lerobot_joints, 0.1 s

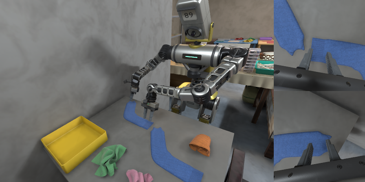R joints -40 47 21 129 31 -82 62, 270 -432 55, 24 -24 -94, -71 -71 0, 36. L joints 63 -11 -94 75 44 -85 90, 399 -142 57, 34 0 -94, -1 -100 -1, 37. Torso joints 447. Base. Camera 943 330 637, -63 -63 -45, -68 73 -8
{"right_j1.pos": -39.9, "right_j2.pos": 47.1, "right_j3.pos": 21.1, "right_j4.pos": 129.2, "right_j5.pos": 31.4, "right_j6.pos": -81.6, "right_j7.pos": 61.9, "right_grip.pos": 33, "left_j1.pos": 63.0, "left_j2.pos": -11.5, "left_j3.pos": -94.4, "left_j4.pos": 75.2, "left_j5.pos": 44.4, "left_j6.pos": -84.9, "left_j7.pos": 90.3, "left_grip.pos": 33, "t1.pos": 447.0, "forward.pos": 0.0, "left.pos": 0.0, "turn_left.pos": 0.0}

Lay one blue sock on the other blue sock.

{"right_j1.pos": -39.8, "right_j2.pos": 46.9, "right_j3.pos": 21.1, "right_j4.pos": 128.9, "right_j5.pos": 31.5, "right_j6.pos": -81.7, "right_j7.pos": 62.1, "right_grip.pos": 33, "left_j1.pos": 62.6, "left_j2.pos": -11.8, "left_j3.pos": -94.7, "left_j4.pos": 74.4, "left_j5.pos": 43.7, "left_j6.pos": -83.9, "left_j7.pos": 90.1, "left_grip.pos": 33, "t1.pos": 447.1, "forward.pos": 0.0, "left.pos": 0.1, "turn_left.pos": 0.0}
